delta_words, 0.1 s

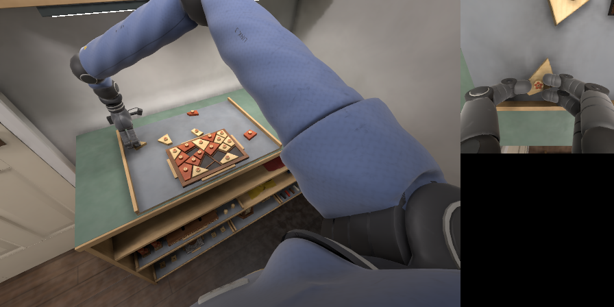R -448 569 615, 0 100 1, 43 1 -90, 18, tips 0 -21 159, 15 18 160, -15 19 160. Base. Camera 1434, 0 73 69, 100 0 0

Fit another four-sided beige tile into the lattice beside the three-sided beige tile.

R down 6 tipaway 0 close 6t500503500i500495500m500496500 B500500500
